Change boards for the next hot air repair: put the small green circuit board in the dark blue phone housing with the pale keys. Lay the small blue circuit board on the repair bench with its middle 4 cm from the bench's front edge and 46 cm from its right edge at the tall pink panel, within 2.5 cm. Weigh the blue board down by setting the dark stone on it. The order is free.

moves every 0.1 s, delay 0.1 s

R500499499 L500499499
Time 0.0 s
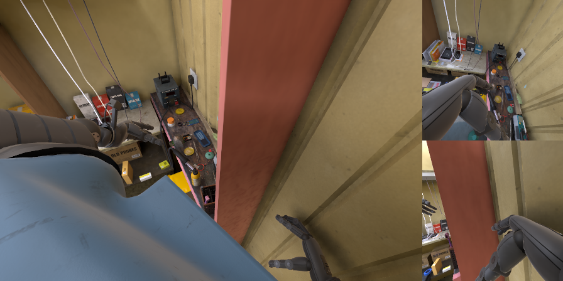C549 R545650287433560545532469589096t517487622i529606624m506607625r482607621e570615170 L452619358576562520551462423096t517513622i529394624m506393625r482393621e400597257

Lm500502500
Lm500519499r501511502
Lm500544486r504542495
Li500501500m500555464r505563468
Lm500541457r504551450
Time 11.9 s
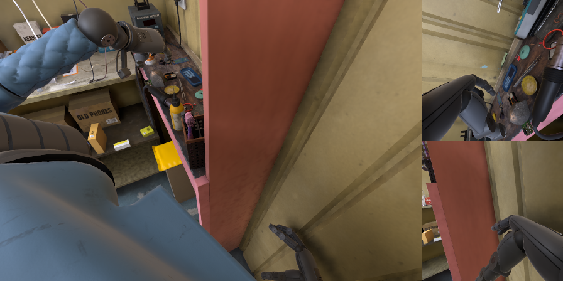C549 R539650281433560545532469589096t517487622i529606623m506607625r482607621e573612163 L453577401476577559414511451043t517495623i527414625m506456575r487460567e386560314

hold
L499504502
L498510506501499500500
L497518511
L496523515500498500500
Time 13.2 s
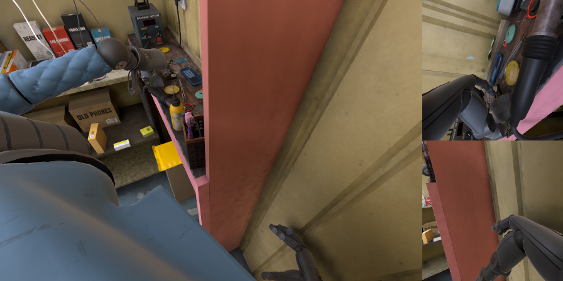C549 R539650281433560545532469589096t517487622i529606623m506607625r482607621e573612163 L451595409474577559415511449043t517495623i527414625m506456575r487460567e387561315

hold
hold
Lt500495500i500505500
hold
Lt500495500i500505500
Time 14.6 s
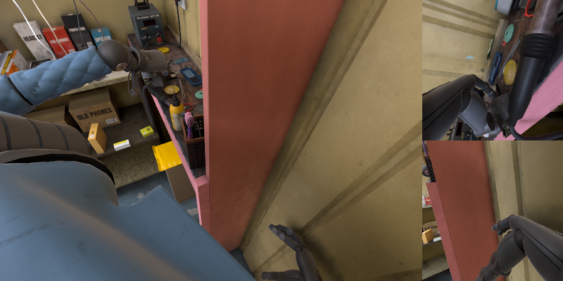C549 R539650281433560545532469589096t517487622i529606623m506607625r482607621e573612164 L451595409475577559415511449027t517484623i526426625m506456575r487460567e387561315

Lt501485498i498517496m500500497r500500497
Lt502482497i499518495
Lt502481497i498519495m500500497r500500497
Lm500500497r500500497
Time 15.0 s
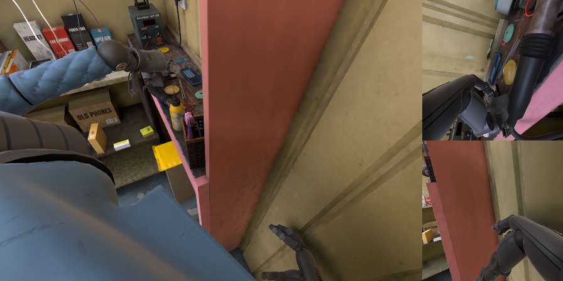C549 R539650281433560545532469589096t517487622i529606623m506607625r482607621e573612163 L451595409475577559415511449024t516483623i526429625m506456572r487460564e387561315

Lm500500497r500500497
Lt504480496m500500497r500500497
hold
L500495499m500500497r500499497
L501491499
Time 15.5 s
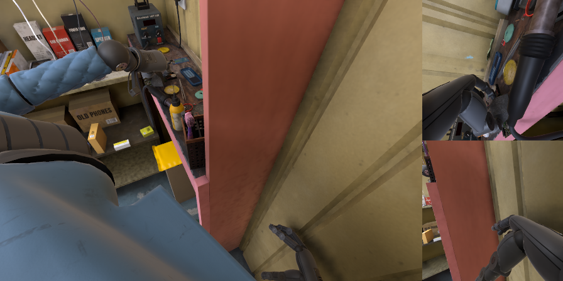C549 R539650281433560545532469589096t517487622i529606623m506607625r482607621e573612163 L451595409475577559415511449024t516483623i526429625m506456568r487460560e387561315

L498484500501499500500t503481497m500500497r500499498
L492476502501498500500
L480478507500495500500
L465488515500492500500m500499498r500499499e498497498
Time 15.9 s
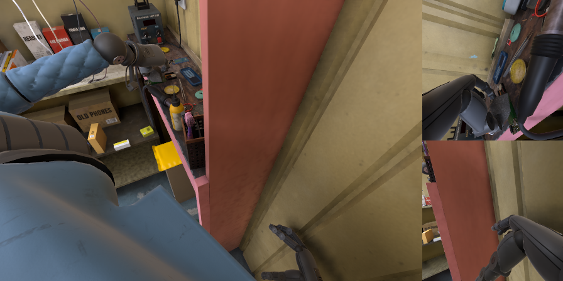C549 R539650281433560545532469589096t517487622i529606623m506607625r482607621e573612163 L448588410473576559416512447024t516483624i526429625m506456565r487459557e387561315

L456496521500490500500
L453498522500489500500
L455499522501490500500
L457501522501491500500
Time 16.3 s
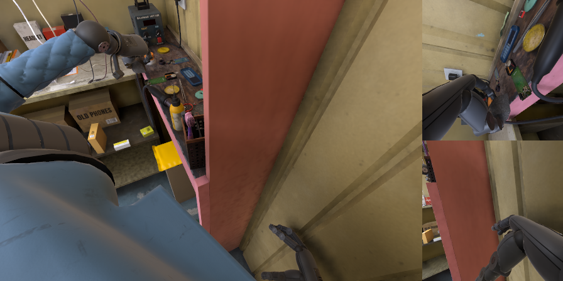C549 R539650281433560545532469589096t517487622i529606623m506607625r482607621e573612163 L428587419465577554425512434025t516483624i526429625m506455563r486458556e386561314

L464505523500493500500
L474511525500495501500
L482516526e508486517
L486518526e510481520
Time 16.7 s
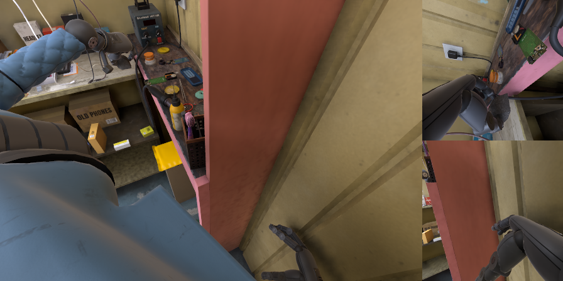C549 R539650281433560545532469589096t517487622i529606623m506607625r482607621e573612163 L414592431460577550432511428025t516483624i526429625m506455563r486458556e389557319

L489518523501500500500
L491517518
L494515511
L497512504
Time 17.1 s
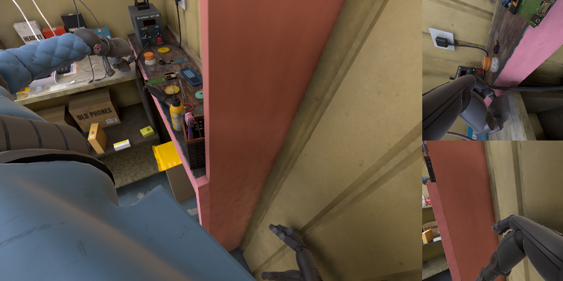C550 R539650280433560545532469589096t517487622i529606623m506607625r482607621e573612163 L409601440460577550432512428025t516483624i526429625m506455563r486458556e394550327

L499509500
L501506498
L501503498
Lt502480496i499520495
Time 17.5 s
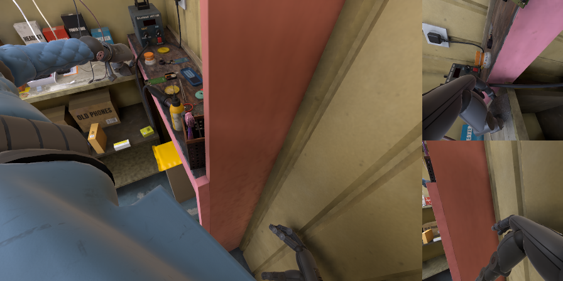C550 R539650280433560545532469589096t517487622i529606623m506607625r482607621e573612163 L408606441460576551432512428025t516483624i526429625m506455563r486458556e395548329

hold
hold
hold
hold
Lt503479496
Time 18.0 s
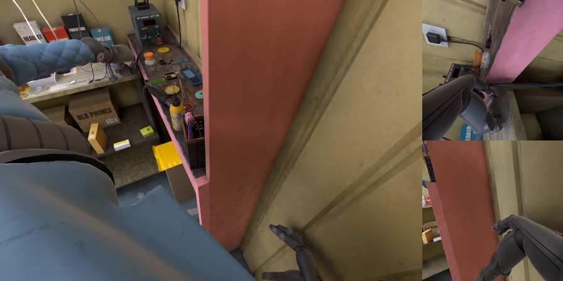C549 R539650281433560545532469589096t517487622i529606623m506607625r482607621e573612163 L408606442460576551432512428024t515483624i526429625m506455563r486458557e395548329

L500498498t503481497i499517495m500500501r500500501
Lt502493499i500505498m500501505r500501504
Lt502505500i501491500m500503508r500501505
Lt501510500i501486500m500500507r500503507
Lt501511500i501486500m500500506r500501507
Lt500507500i501488499m500499505
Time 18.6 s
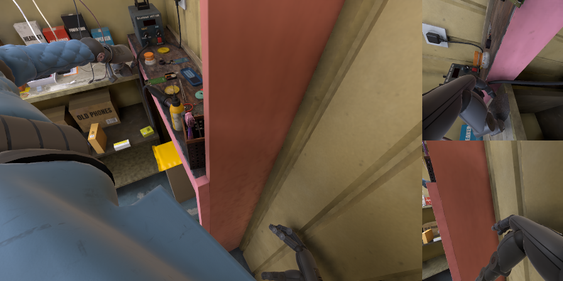C549 R539650281433560545532469589096t517487622i529606623m506607625r482607621e573612163 L408606441460576550432512428037t517491624i527418625m506456572r487460564e395548329

Lt500502500i501492499
hold
L503494499
L503489498
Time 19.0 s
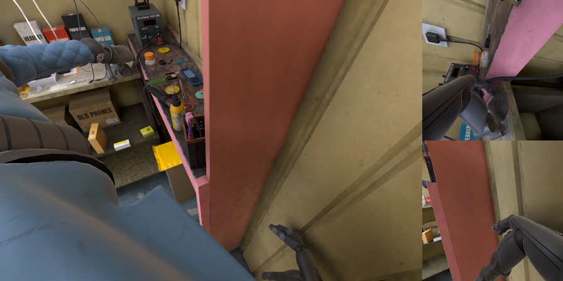C549 R539650281433560545532469589096t517487622i529606623m506607625r482607621e573612163 L408606441460576550432511428042t517493624i527414625m506456575r487460567e395549329

L504483495
L506477491
L506473486i500497500
L505470482i500500501
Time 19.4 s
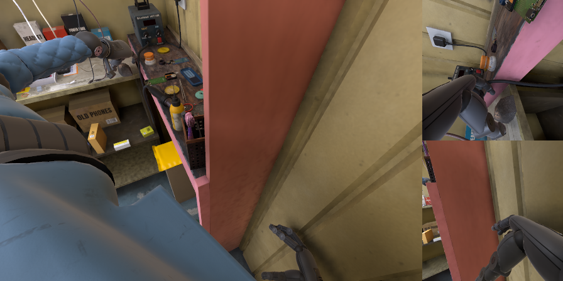C549 R539650281433560545532469589096t517487622i529606623m506607625r482607621e573612163 L410598438460576551432512428043t517493624i527410624m506456575r487460567e391553324

L504473483i499504501
L503480488
L501488493
L500494496
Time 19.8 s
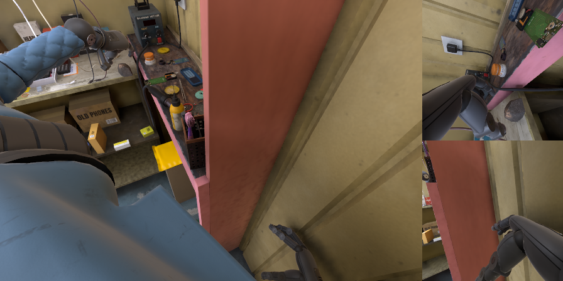C549 R539650281433560545532469589096t517487622i529606623m506607625r482607621e573612164 L411590433460576551432512428042t517493624i527414625m506456575r487460567e389557320

hold
hold
hold
hold
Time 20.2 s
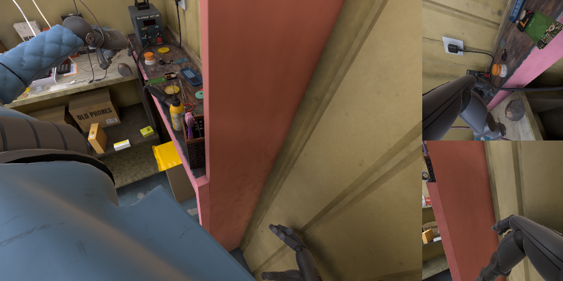C549 R539650281433560545532469589096t517487622i529606623m506607625r482607621e573612164 L411589433460576551432512428042t517493624i527414625m506456575r487460567e389557319

hold
hold
Lt500501500i500498500
Lt500507501i501492501
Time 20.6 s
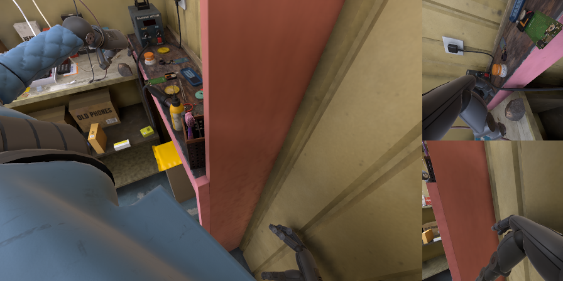C549 R539650281433560545532469589096t517487622i529606623m506607625r482607621e573612163 L411590433460576550432512428042t517493624i527414625m506456575r487460567e389557319

Lt500514500i501485500
Lt500517498i501484498
Lt500512497
hold
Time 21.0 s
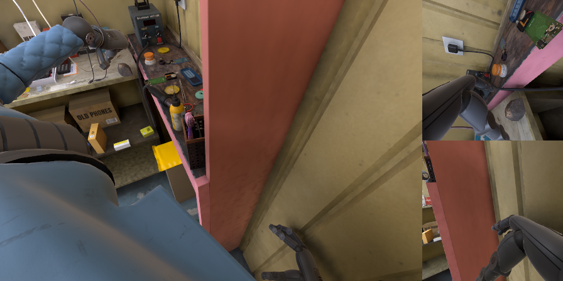C549 R539650281433560545532469589096t517487622i529606623m506607625r482607621e573612163 L411590433460576550432512428067t516510623i529396624m506456575r487460567e389557319

hold
hold
hold
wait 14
L504496494t501490502i500503501
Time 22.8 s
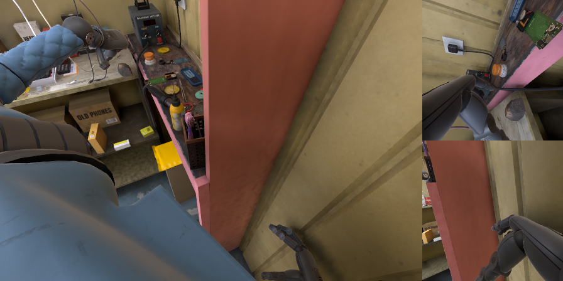C549 R539650281433560545532469589096t517487622i529606623m506607625r482607621e573612163 L411589433460576550432512428070t516512621i529396624m506456575r487460567e389557319

L509493488t500485502i499508501e497501496
L516489479500498499500t501483497i499512501e495504491
L523487473500496497500t500486491i499510500
L524489475501492494500t500487485
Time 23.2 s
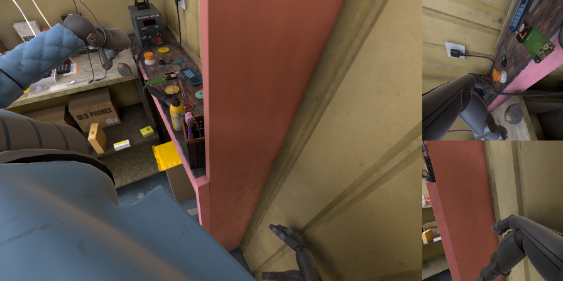C549 R539650281433560545532469589096t517487622i529606623m506607625r482607621e573612163 L418586425460577549434513426044t517493620i528409626m506456575r487460567e387560316

L522493480501487491500t500495493i500506493
R500499499 L519497486500485489500t500496494i499509488
L516499489500484489500t500499498i499510486
L515499491501484489500t500496497i500501502m500500499r500500499
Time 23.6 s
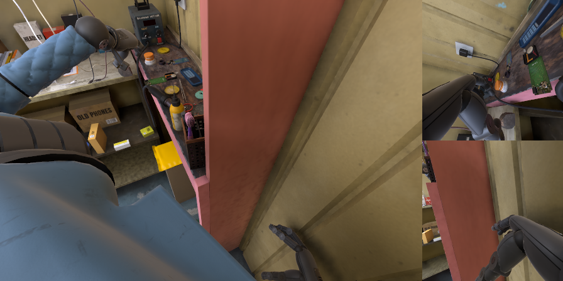C549 R539650281433560545532469589096t517487622i529606623m506607625r482607621e573612164 L427585418462583542455522414031t517486610i527420614m506456575r487460567e388563316

L514499492501485489500t500499498i500498500m500500499r500501500
L513500493501485489500t500499500i500501498r500501500
L512500493501484489500t500496500i499508493m500500498r500500499e504494509
L512500493500485489500t500501500i500501496m500500501r500499500e504491510
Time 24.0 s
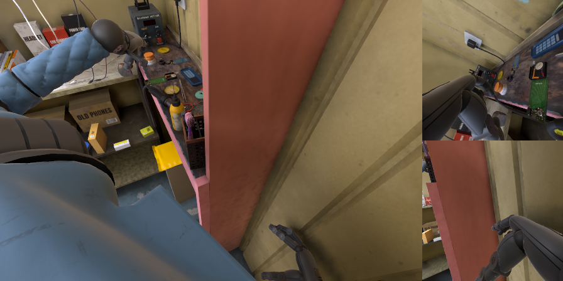C549 R539650281433560545532469589096t517487622i529606623m506607625r482607621e573612163 L433586415467588535481530406028t517484609i527422613m506456574r487460566e390562319

L512500493500485490500i500500496
L512500493501484490500r500500501
L513500492501485489500
L512500492501485489500
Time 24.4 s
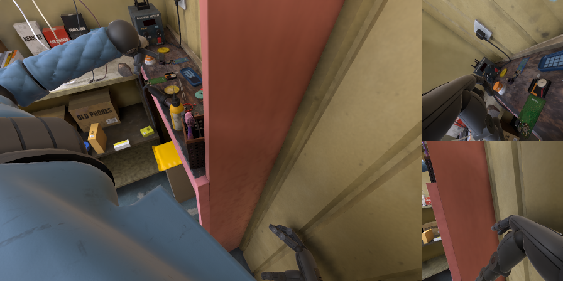C549 R539650281433560545532469589096t517487622i529606623m506607625r482607621e573612163 L438587413474592529508531405029t517485608i527422609m506456575r487460567e393558324

L512500493500484489500
L512500493500484489500
L512500493501485489500
L511500493501486490500
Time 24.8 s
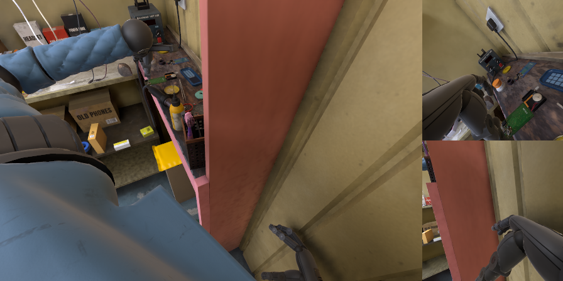C549 R539650280433560545532469589096t517487622i529606623m506607625r482607621e573612163 L444588410484596525535529411030t517485608i527422609m506456575r487460567e396552329

L509500493500488491500
L507499495500491494500
L504499496500495496500
L502498497500498498500
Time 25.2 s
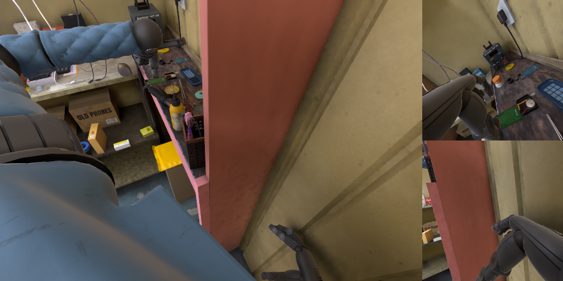C549 R539650280433560545532469589096t517487622i529606623m506607625r482607621e572612163 L447588408490597523550525417030t517485608i527422609m506456575r487460567e398545333

hold
hold
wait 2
L499500499499500499500
L499503500497500498500
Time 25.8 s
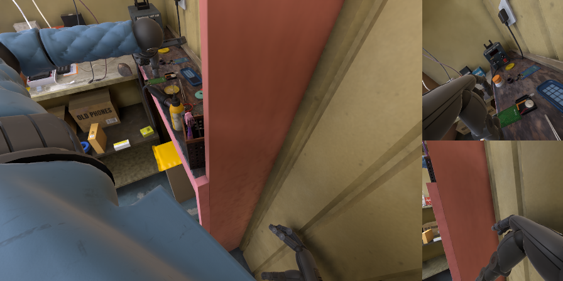C549 R539650281433560545532469589096t517487622i529606623m506607625r482607621e572612163 L447589408491597522550524417030t517485608i527422609m506456575r487460567e398544333

L499507501494500497500
L499510501490500496500
L498513501488500495500
L498514501489500495500
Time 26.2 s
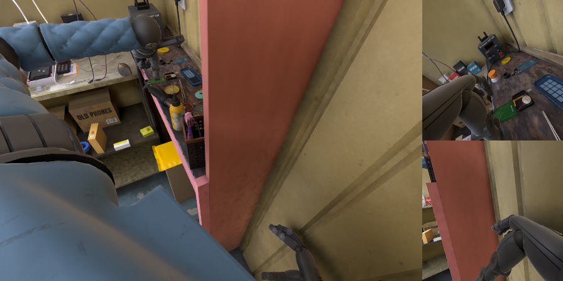C549 R539650281433560545532469589096t517487622i529606623m506607625r482607621e573612163 L447594409497600508551509415030t517485608i527422609m506456575r487460567e399541334

L498514501492500497500
L499512500495500498500
L500508499
L500505498
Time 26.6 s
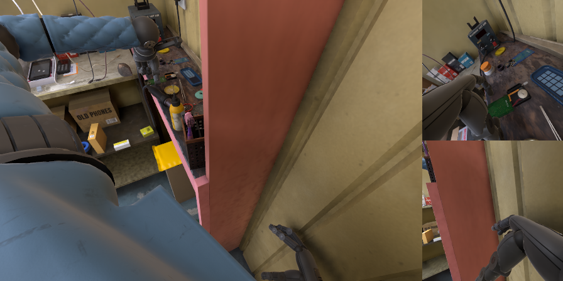C549 R539650280433560545532469589096t517487622i529606623m506607625r482607621e573612163 L447600409500600500551500414030t517485608i527422609m506456575r487460567e401537335

L500503498500500500500
L500503498
hold
hold
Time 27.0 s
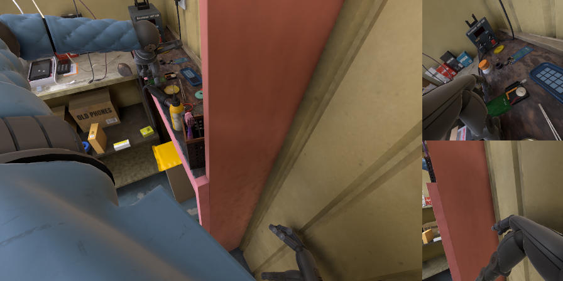C549 R539650281433560545532469589096t517487622i529606623m506607625r482607621e573612163 L447602409500600500551500414030t517485608i527422609m506456575r487460567e402536336

Lt500497500i500503501
L500501498t500492500i499508501
L500502498t500488500i499512500
L499503497t500489500i499512500
L499503497i499505500
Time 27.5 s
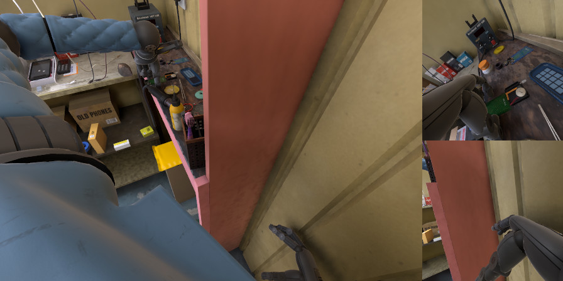C549 R539650281433560545532469589096t517487622i529606623m506607625r482607621e572612164 L447602409500600500551500414019t517478608i526429609m506456575r487460567e402536336

Lt501502499i500503499m500500499r500500499
Lt501498498i500506497m500500497r500500497
L499503498t501495498i499509496
Lm500500497r500500497
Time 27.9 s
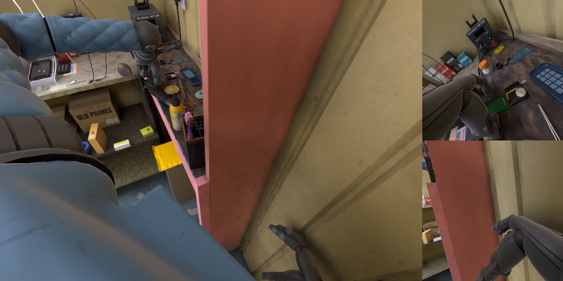C549 R539650281433560545532469589096t517487622i529606623m506607625r482607621e573612164 L447602410500600500552500414019t517479607i526430608m506456573r487460565e402536336

Lt501492498i499510497m500500497r500500497
L499502497m500500497r500500497
hold
Lm500500497r500500497
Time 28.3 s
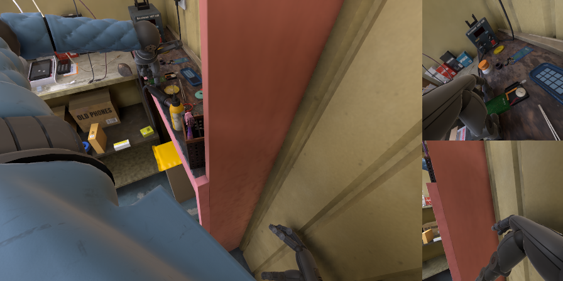C549 R539650281433560545532469589096t517487622i529606623m506607625r482607621e572612164 L447602410500600500551500414019t517479607i526430609m506456570r487460561e402536336

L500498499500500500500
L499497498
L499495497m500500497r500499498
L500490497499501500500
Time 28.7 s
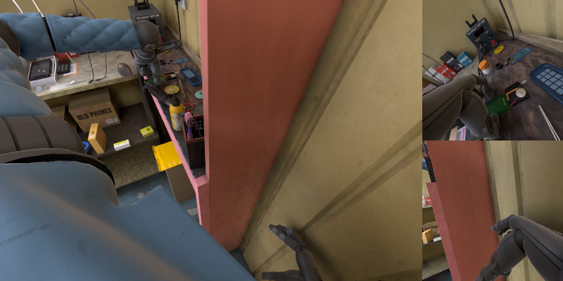C550 R539650281433560545532469589096t517487622i529606623m506607625r482607621e572612163 L447601409501600500552500414019t517479608i526431609m506456567r487460559e401537335

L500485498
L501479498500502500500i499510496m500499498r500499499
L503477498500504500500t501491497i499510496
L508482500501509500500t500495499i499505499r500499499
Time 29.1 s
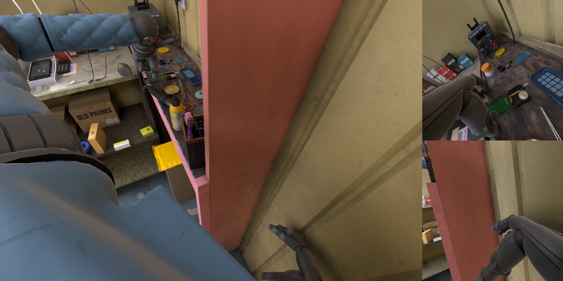C549 R539650280433560545532469589096t517487622i529606623m506607625r482607621e573612163 L447595409501600499549499413008t518472606i525440606m506455564r487458557e400538335

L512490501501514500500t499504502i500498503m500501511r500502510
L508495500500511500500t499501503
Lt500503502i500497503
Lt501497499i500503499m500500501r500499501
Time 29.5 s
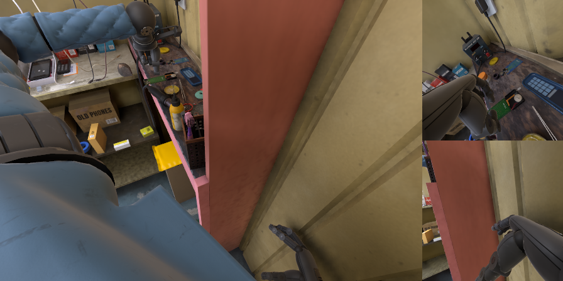C549 R539650280433560545532469589096t517487622i529606623m506607625r482607621e573612163 L451591410501600499535499407007t517472608i525439608m506456573r487460566e400540334

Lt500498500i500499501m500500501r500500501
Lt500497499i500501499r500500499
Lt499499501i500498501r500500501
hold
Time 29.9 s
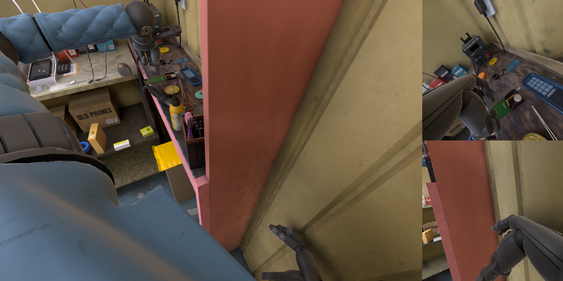C549 R539650280433560545532469589096t517487622i529606623m506607625r482607621e573612163 L451591410501600499536499407005t517469608i525439609m506456575r487460567e400540334

hold
Li500499500
L499500498500499500500t500506500i500494500
L497502498500497500500t500512500i501488500
L496503499500496500500t500515500i501485500
L495503499500495500500
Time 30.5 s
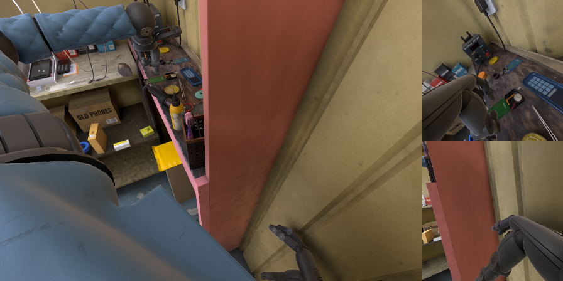C549 R539650280433560545532469589096t517487622i529606623m506607625r482607621e573612163 L450592410501600499538499408017t517477608i526430609m506456575r487460567e400539334

L495504499500495501500
L495504499500495501500
L496504499500495500500
L496504498501495500500
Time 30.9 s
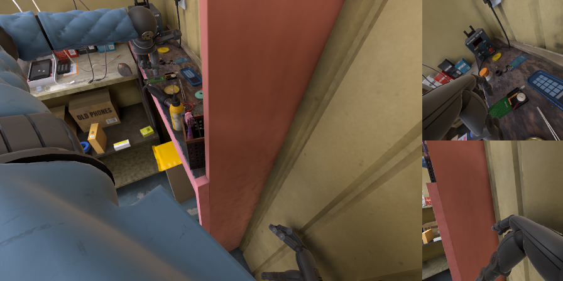C549 R539650280433560545532469589096t517487622i529606623m506607625r482607621e572612163 L448595410500600499545499411029t517485608i527422609m506456575r487460567e401537335

L496505498501495500500
L496505498500496500500
L497506499
L498506499500499500500
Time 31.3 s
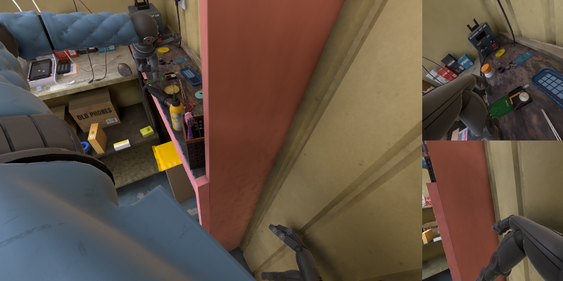C549 R539650280433560545532469589096t517487622i529606623m506607625r482607621e573612163 L446598410500600499551499414029t517485608i527422609m506456575r487460567e401536336

L499505498
L500504498
L500504498
L500503499
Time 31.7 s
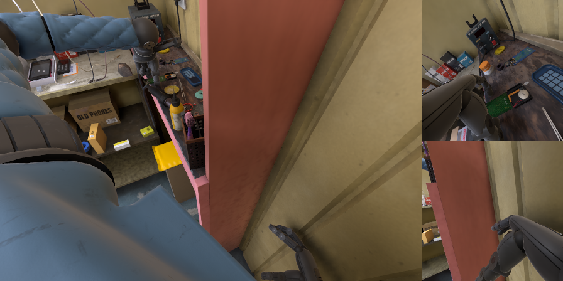C549 R539650280433560545532469589096t517487622i529606623m506607625r482607621e573612163 L446601410500600499551499414029t517485608i527422609m506456575r487460567e402535336

hold
Lt501500500
L499500498
Li500499501
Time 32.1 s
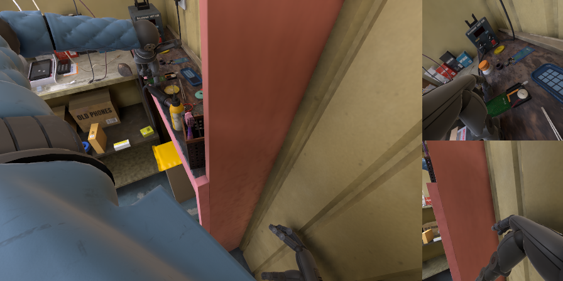C549 R539650281433560545532469589096t517487622i529606623m506607625r482607621e573612164 L446602410500600499551499414029t517485608i527422608m506456575r487460567e402535336

Lt501497500i500502501
L499501498t500492500i499508501
Lt500488500i499512500
L500502497t500489500i499512500
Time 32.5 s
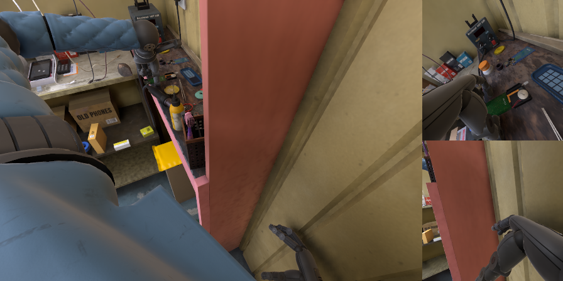C549 R539650281433560545532469589096t517487622i529606623m506607625r482607621e573612163 L446602411500600500551500414019t517478608i526429609m506456575r487460567e402535336

Lt500494500i500502500
Lt501501499i500503499m500500499r500500499
L499503497t501498498i500507497m500500497r500500497
L499503497t501495498i499510496
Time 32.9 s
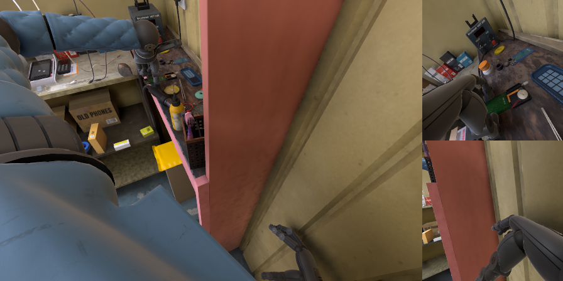C549 R539650281433560545532469589096t517487622i529606623m506607625r482607621e573612164 L446602411500600500551500414019t517478608i526430609m506456574r487460566e402535336

Lt501494498m500500497r500500497
Lt501492498i499511497m500500497r500500497
L499503497m500500497r500500497
Lm500500497r500500497
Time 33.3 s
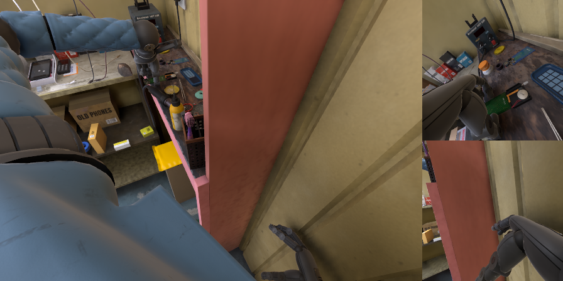C549 R539650281433560545532469589096t517487622i529606623m506607625r482607621e573612164 L446602411500600500551500414019t517478608i526430609m506456570r487460562e402535336

hold
Lm500500497r500500497
hold
L500499499500500500500m500500497r500499498
L500499498
